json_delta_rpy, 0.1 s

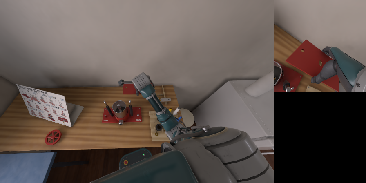R 504 -164 275, -1 0 -100, 95 -31 -1, 96, tips 15 -4 125, 21 114 118, 4 114 120, -13 113 118, -28 110 98. Base. Camera 121 -27 839, 53 -18 -83, -33 -94 0

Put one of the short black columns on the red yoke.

{"arm": {"position": {"x": -5.0, "y": 14.9, "z": 6.5}, "grip": 0.91}}
